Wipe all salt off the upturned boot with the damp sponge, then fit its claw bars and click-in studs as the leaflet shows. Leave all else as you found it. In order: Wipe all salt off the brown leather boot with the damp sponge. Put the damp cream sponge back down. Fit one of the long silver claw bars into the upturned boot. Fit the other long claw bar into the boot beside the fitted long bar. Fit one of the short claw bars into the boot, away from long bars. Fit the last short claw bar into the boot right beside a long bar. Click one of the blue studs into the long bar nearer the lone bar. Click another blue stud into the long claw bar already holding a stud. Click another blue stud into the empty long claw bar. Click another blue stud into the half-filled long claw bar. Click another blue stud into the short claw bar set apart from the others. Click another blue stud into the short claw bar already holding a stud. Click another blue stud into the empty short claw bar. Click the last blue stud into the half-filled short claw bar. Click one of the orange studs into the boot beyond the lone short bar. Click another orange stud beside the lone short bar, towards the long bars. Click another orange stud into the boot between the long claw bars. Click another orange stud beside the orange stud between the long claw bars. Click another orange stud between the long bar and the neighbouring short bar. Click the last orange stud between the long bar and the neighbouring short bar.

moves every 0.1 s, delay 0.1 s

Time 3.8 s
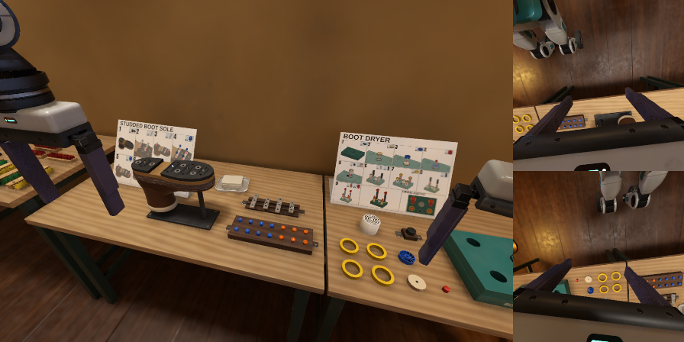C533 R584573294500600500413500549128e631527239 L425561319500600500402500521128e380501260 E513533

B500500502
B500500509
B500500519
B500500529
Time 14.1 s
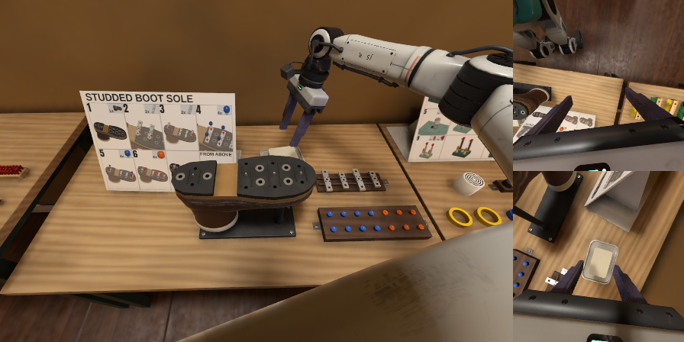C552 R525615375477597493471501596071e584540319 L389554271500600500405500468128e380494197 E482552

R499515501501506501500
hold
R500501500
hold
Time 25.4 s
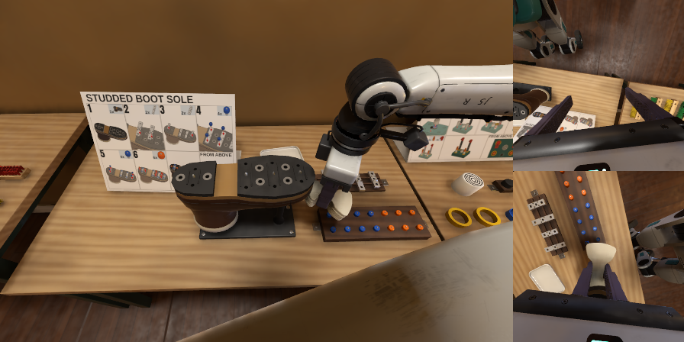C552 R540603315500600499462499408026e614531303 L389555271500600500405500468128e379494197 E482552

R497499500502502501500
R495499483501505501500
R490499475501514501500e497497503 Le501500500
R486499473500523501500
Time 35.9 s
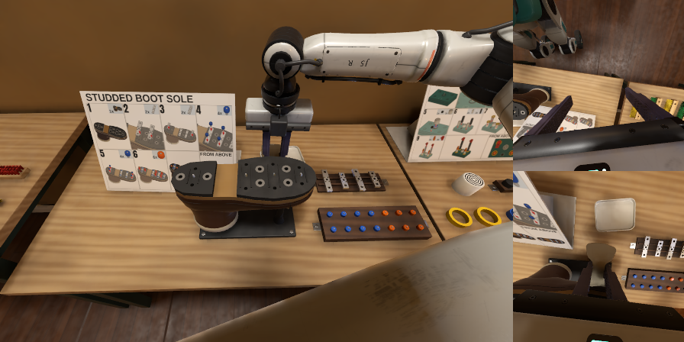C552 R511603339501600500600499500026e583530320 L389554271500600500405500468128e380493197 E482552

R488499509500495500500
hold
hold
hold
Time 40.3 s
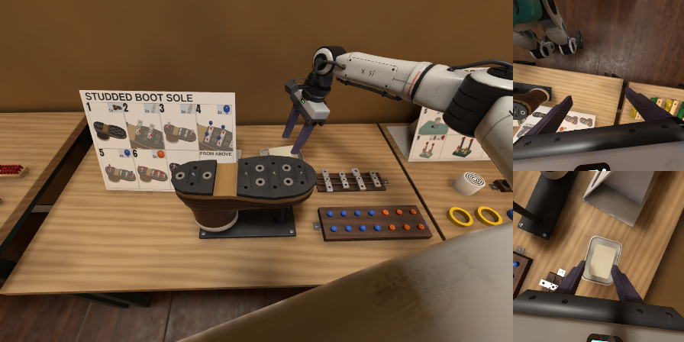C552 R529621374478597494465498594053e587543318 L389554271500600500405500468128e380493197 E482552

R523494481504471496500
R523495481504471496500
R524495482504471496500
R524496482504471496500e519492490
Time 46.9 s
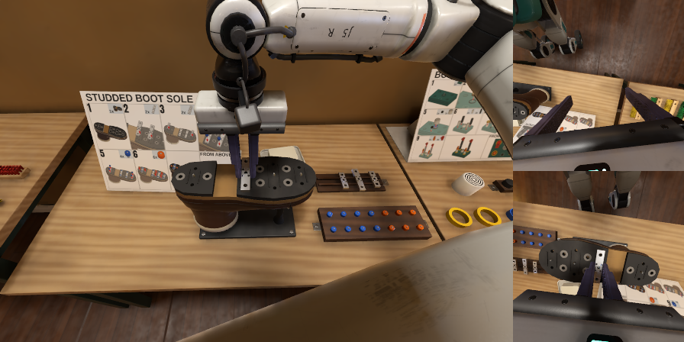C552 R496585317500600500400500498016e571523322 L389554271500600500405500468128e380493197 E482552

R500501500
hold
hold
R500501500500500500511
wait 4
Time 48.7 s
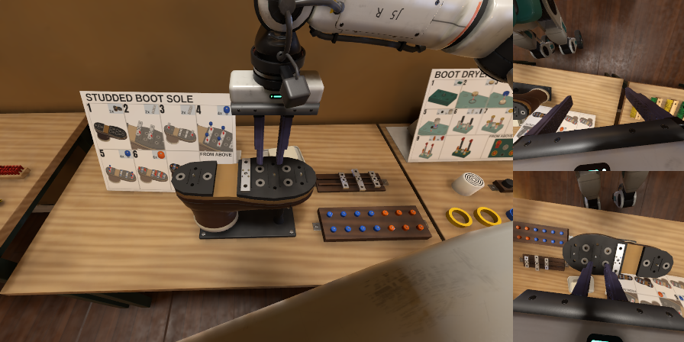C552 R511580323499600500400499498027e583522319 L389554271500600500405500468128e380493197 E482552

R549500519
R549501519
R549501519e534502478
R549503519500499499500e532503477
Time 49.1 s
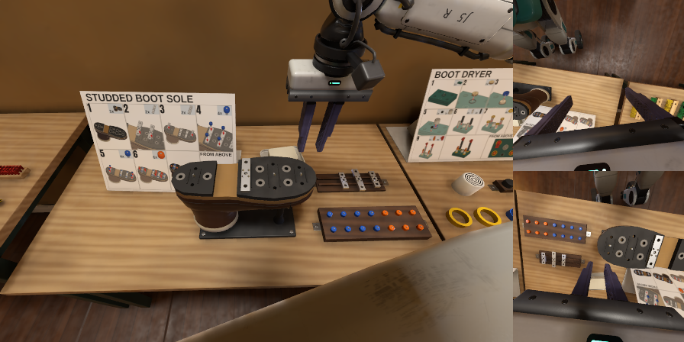C552 R533580332499600500400499498027e602525311 L389554271500600500405500468128e380493197 E482552

R548506519e529505477
R547511519
R545518518
R542524517
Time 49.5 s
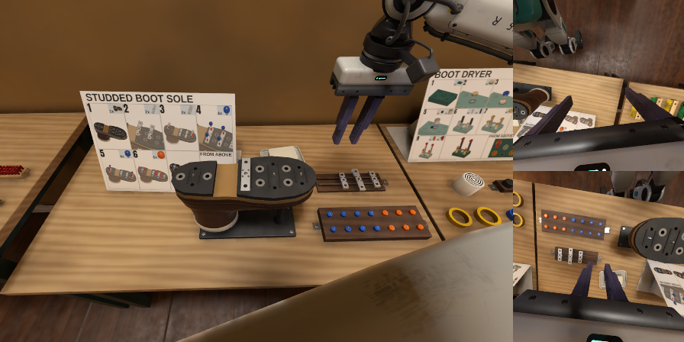C552 R554584340499600500400499497027e615527301 L389554271500600500405500468128e380493197 E482552

R539529516
R536534514
R533538513
R531541512
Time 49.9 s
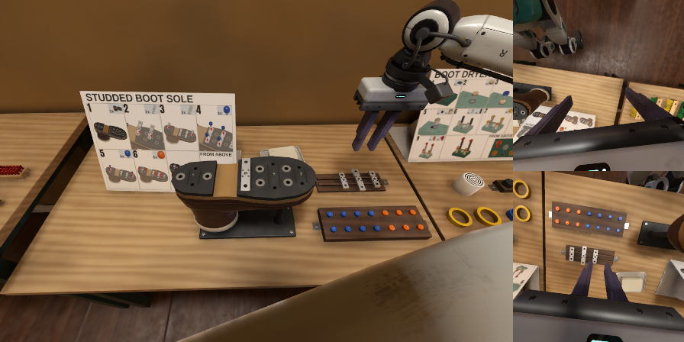C552 R571598347500600500400500497027e622531293 L389554271500600500405500468128e380493197 E482552

R528542511
R522545509
R517547507
R510542505501499500500
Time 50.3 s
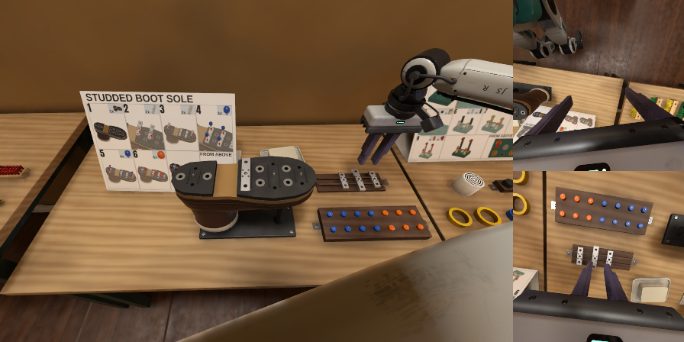C552 R582618352500600499400500497027e624535291 L389554271500600500405500468128e380493197 E482552

R505535502
R501524501
R500513500e498500503
R500505500
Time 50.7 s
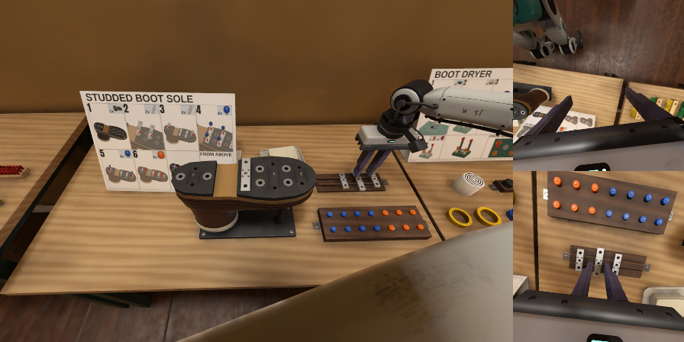C552 R584631352500600500400500496027e623538292 L389554271500600500405500468128e380493197 E482552

hold
hold
R500509500
R500517501
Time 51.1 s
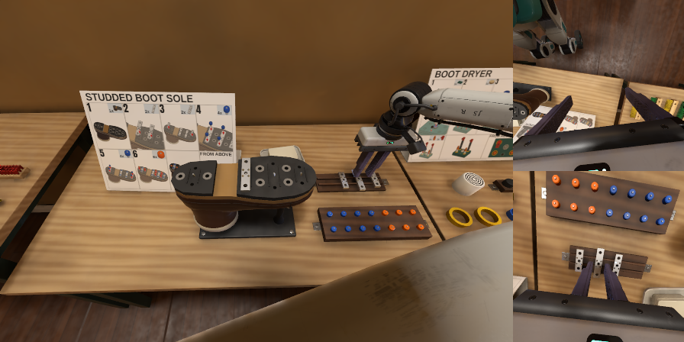C552 R584632353500600500400500496027e622538293 L389554271500600500405500468128e380493197 E482552

R500516501
R500510500
R500504500
R500501500
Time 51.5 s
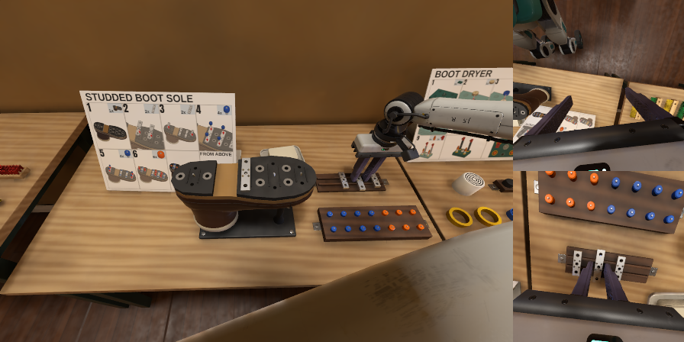C552 R584638353500600500400500496027e621540294 L389554271500600500405500468128e380493197 E482552

hold
R500500500500500500472
hold
hold
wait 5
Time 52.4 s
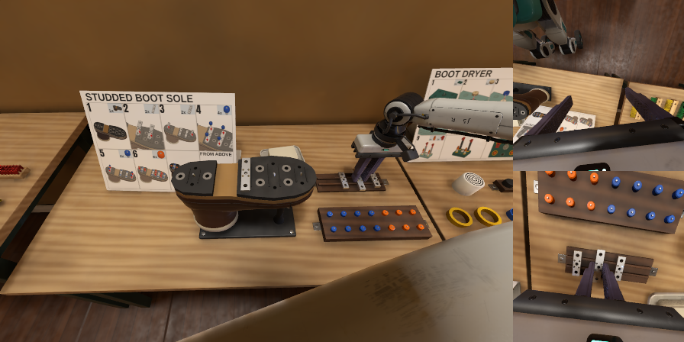C552 R584638353500600500400500496017e621540294 L389554271500600500405500468128e380493197 E482552

hold
hold
R500486500
R498471499
R492459496
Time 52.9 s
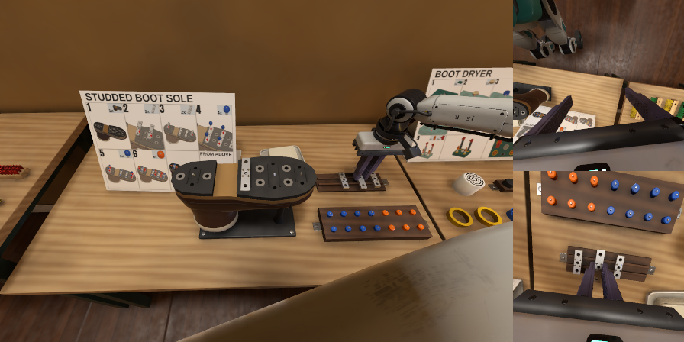C552 R584634353500600500400500496016e621539294 L389554271500600500405500468128e380493197 E482552

R485454492
R478453489
R472455487499501500500
R471457486
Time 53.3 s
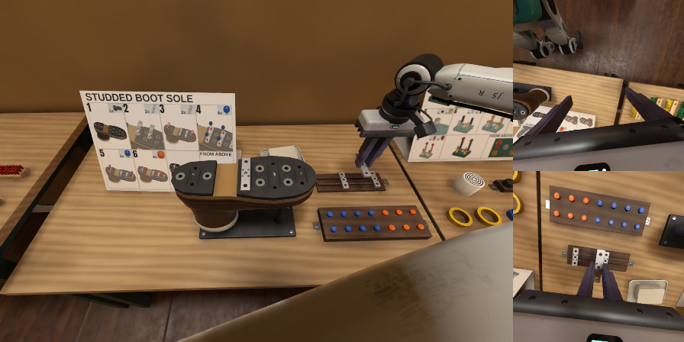C552 R576614349500600501400500497016e624535291 L389554271500600500405500468128e380493197 E482552

R470457486
R469458486e492489511 Le500500501
R468459485e489486513
R465463483e486489516
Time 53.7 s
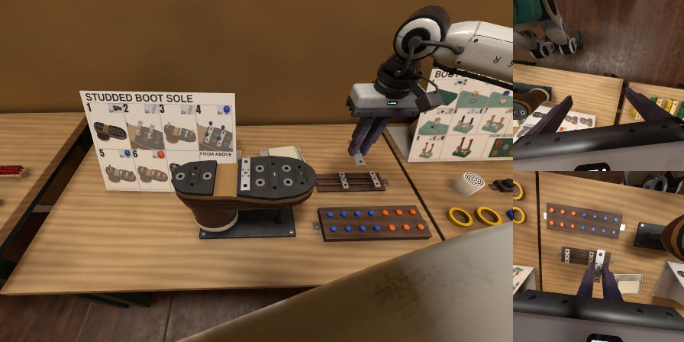C552 R565597343500600501400500497016e622531294 L389554271500600500405500468128e380493197 E482552

R461468481e482491519
R458475480e479491521
R455481479e474489523
R452489477
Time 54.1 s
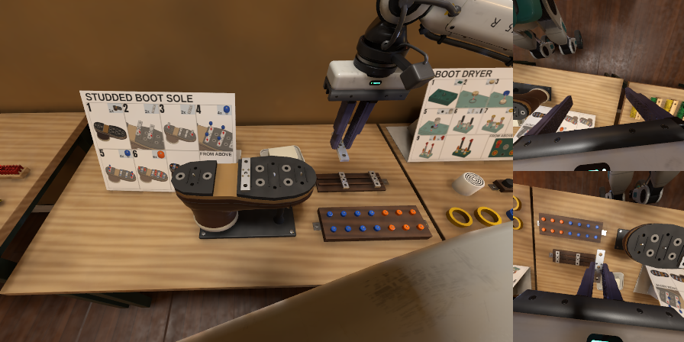C552 R545581334500600500400500497016e614526302 L389554271500600500405500468128e380493197 E482552

R451495477
R451498477
R452500478
R457501480
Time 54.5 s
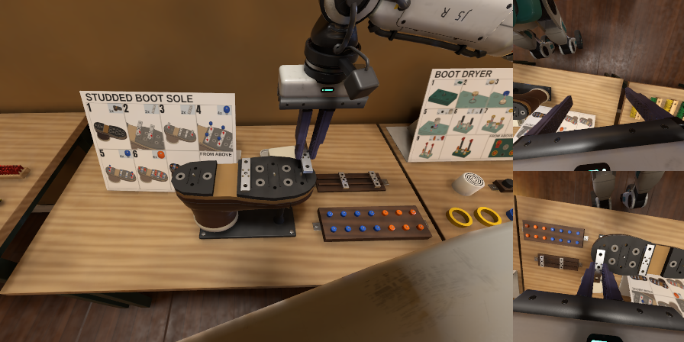C552 R524579323501600500400501497016e599523313 L389554271500600500405500468128e380493197 E482552

R465501483
R479504490
R491507496e493498502
R498506499e499499500
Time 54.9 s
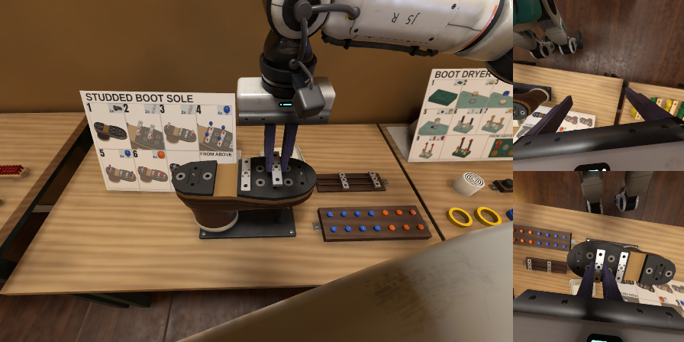C552 R511580317500600500400500497016e586522319 L389554271500600500405500468128e380493197 E482552

hold
hold
hold
R500505501
R500509502500501500500
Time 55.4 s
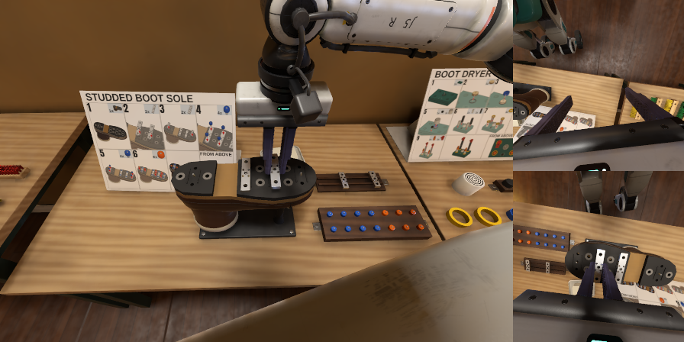C552 R511581317500600500400500497016e586522319 L389554271500600500405500468128e380493197 E482552

R500510502
R500508501
R500504500
hold
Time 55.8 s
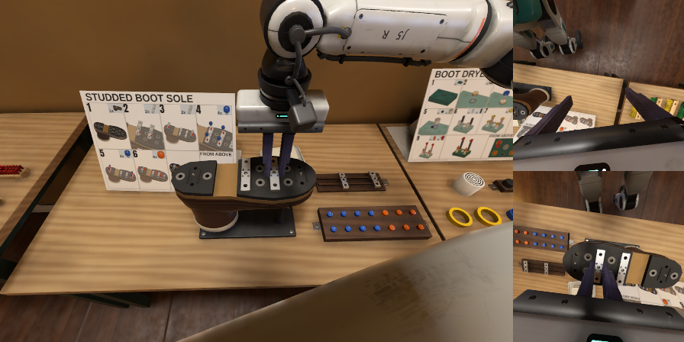C552 R511585317500600500400500498016e586524319 L389554271500600500405500468128e380493197 E482552

hold
hold
hold
R499502500
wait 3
R500501500500500500511
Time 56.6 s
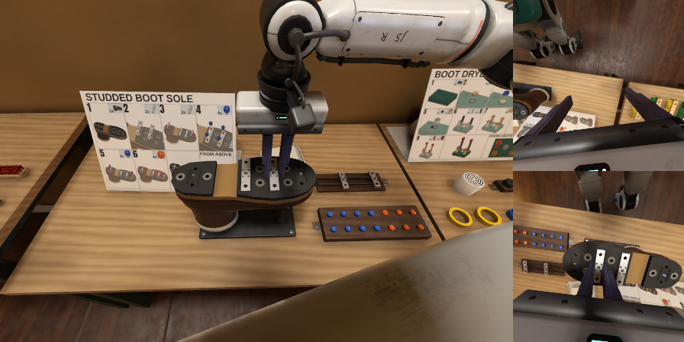C552 R510586317500600500400500498016e586524319 L389554271500600500405500468128e380493197 E482552

hold
hold
hold
hold
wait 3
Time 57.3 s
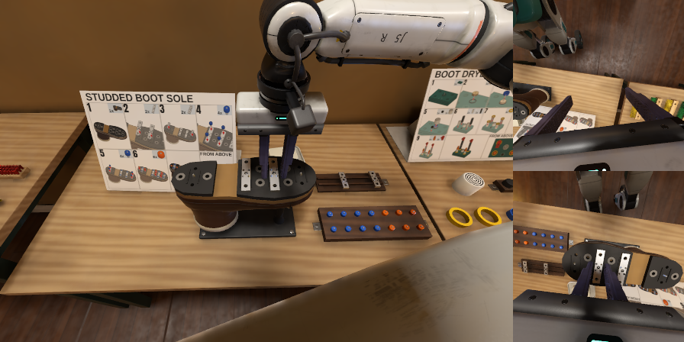C552 R510586317500600500400500498027e586524319 L389554271500600500405500468128e380493197 E482552

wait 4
R500499500
hold
hold
hold
R502490501
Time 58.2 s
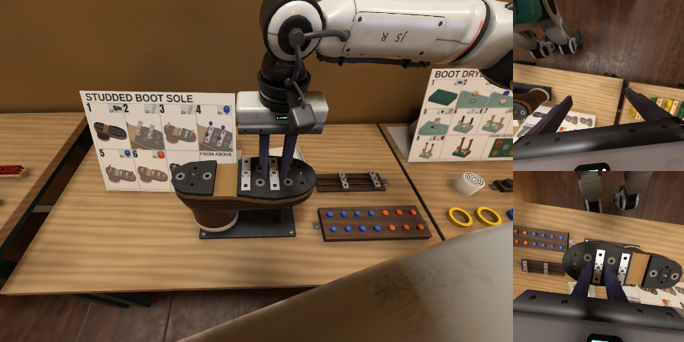C552 R510585317500600500400500498027e586524319 L389554271500600500405500468128e380493197 E482552

R506481503
R517485510
R529493516
R540498521
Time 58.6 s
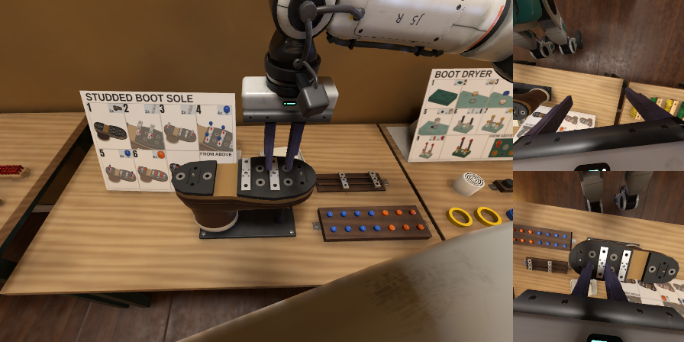C552 R514580320500600500400500498027e589522318 L389554271500600500405500468128e380493197 E482552

R546500524
R547500526
R547501526500499499500e530501479
R547504525
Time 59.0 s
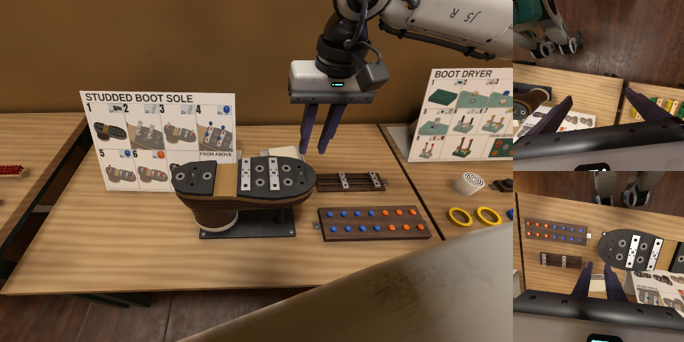C552 R533579330499600500400499498027e605525309 L389554271500600500405500468128e380493197 E482552

R546508525
R544518524
R540527522
R533536518
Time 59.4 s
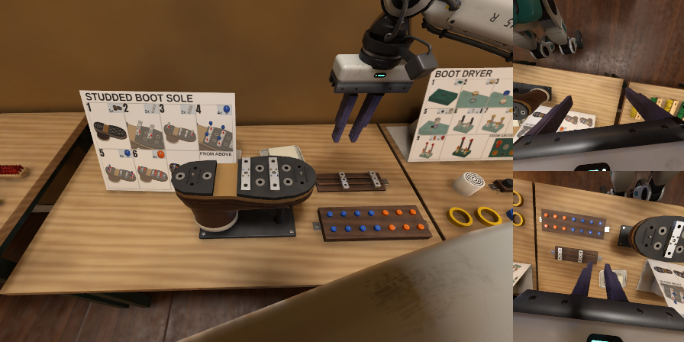C552 R553583341500600499400500497027e616527301 L389554271500600500405500468128e380493197 E482552

R527542515
R523547513
R519549511501499500500
R515550508
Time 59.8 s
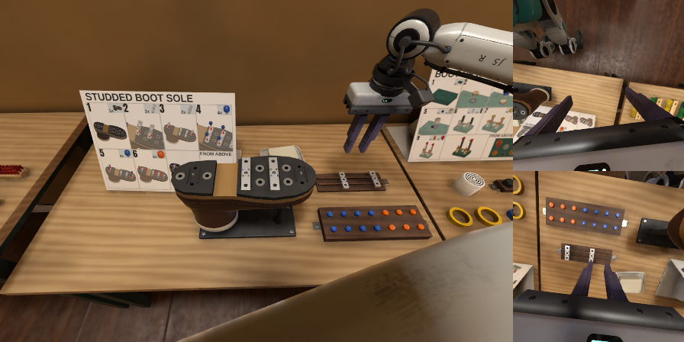C552 R566602349500600499400500497027e620532296 L389554271500600500405500468128e380493197 E482552

R511550505e498508502
R506545504
R503537503
R501526501
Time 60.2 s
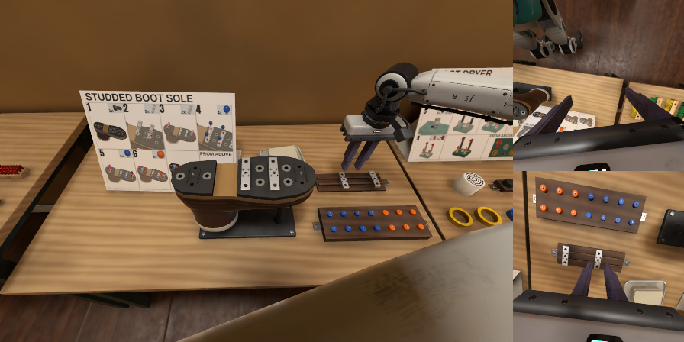C552 R572624351500600499400500496027e619537297 L389554271500600500405500468128e380493197 E482552

R500514500
R500506500
hold
hold
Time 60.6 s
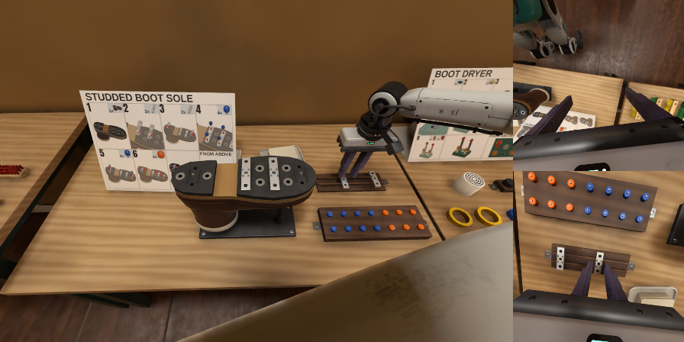C552 R572632352500600500400500496027e618539298 L389554271500600500405500468128e380493197 E482552

hold
R500508500
R500516500
R500516500
